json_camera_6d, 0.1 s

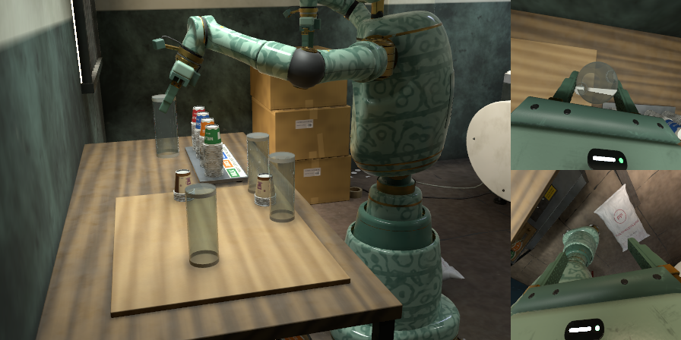R 197 -450 1959, 2 95 32, 26 -31 92, 110. L -233 -168 1346, -48 85 20, -13 -30 94, 62. Base. Camera 519, -2 -95 -31
{"right": {"position": [0.197, -0.450, 1.959], "rotation": [-0.966, -0.063, 0.250, 0.257, -0.309, 0.916], "gripper": 0.110}, "left": {"position": [-0.233, -0.168, 1.346], "rotation": [-0.865, -0.430, -0.260, -0.133, -0.303, 0.944], "gripper": 0.062}, "base": [0.000, 0.000, 0.000]}

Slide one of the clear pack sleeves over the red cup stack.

{"right": {"position": [0.197, -0.450, 1.959], "rotation": [-0.966, -0.064, 0.249, 0.257, -0.309, 0.916], "gripper": 0.110}, "left": {"position": [-0.230, -0.198, 1.397], "rotation": [-0.876, -0.455, -0.159, -0.011, -0.310, 0.951], "gripper": 0.061}, "base": [0.000, 0.000, 0.000]}
